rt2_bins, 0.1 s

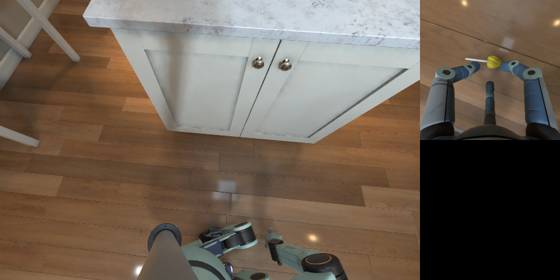R 356 -9 57, 25 -3 -97, -79 58 -22, 42, tips 0 -29 146, 25 15 147, -25 15 147. Base. Head 75 69. Camera 39 264 1230, 9 35 -93, 97 -26 0

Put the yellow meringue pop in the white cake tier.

0 128 127 123 128 128 129 179 128 128 128 128 128 128 128 128 128 128 128 128 128 128
